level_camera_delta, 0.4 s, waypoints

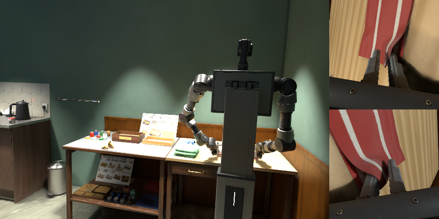R 804 595 1911, 7 61 79, 16 -79 59, 15. L 495 594 1943, 49 58 65, -16 79 -59, 15. Base. Camera 1423, 0 12 99, 100 -3 0

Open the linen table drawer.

R491491436498500500500 L483491465495506496500 B500500500
